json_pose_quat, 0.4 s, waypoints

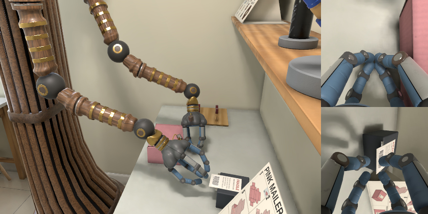R 728 -306 852, 81 -11 -57, 31 -75 58, 33, tips 0 -26 179, 26 0 179, 0 26 179, -26 0 178. L 687 -34 791, 13 -47 -87, -74 -63 23, 7, tips 0 13 179, 13 0 179, 0 -13 179, -13 0 179. Base. Camera 735 -1123 1490, -18 90 -40, 98 19 -2
{"right": {"position": [0.728, -0.306, 0.852], "rotation": [0.204, 0.839, 0.286, 0.415], "gripper": 0.033, "thumb": [0.000, -0.026, 0.179], "index": [0.026, 0.000, 0.179], "middle": [0.000, 0.026, 0.179], "ring": [-0.026, 0.000, 0.178]}, "left": {"position": [0.687, -0.034, 0.791], "rotation": [0.196, 0.889, -0.382, 0.157], "gripper": 0.007, "thumb": [0.000, 0.013, 0.179], "index": [0.013, 0.000, 0.179], "middle": [0.000, -0.013, 0.179], "ring": [-0.013, 0.000, 0.179]}, "base": [0.000, 0.000, 0.000]}

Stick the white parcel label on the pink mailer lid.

{"right": {"position": [0.766, -0.311, 0.838], "rotation": [0.206, 0.841, 0.282, 0.413], "gripper": 0.027, "thumb": [0.000, -0.025, 0.179], "index": [0.025, 0.000, 0.179], "middle": [0.000, 0.025, 0.178], "ring": [-0.027, 0.000, 0.178]}, "left": {"gripper": 0.006, "thumb": [0.000, 0.012, 0.178], "ring": [-0.013, 0.001, 0.179]}}
